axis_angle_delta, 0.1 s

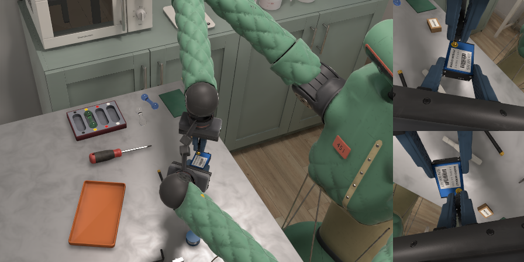R 532 -265 138, -10 -8 -99, 66 -75 0, 9. L 560 -231 103, -70 -51 -50, -58 81 -1, 45. Camera 1140 473 1164, -44 -55 -71, -81 58 6

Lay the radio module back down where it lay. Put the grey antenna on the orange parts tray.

right position: 1.7 0.0 2.6; rotation: 0.43 -0.87 0.24 2.2; gripper: 0.0
left position: -0.9 0.5 -0.4; rotation: -0.58 0.81 -0.07 0.1; gripper: 3.5
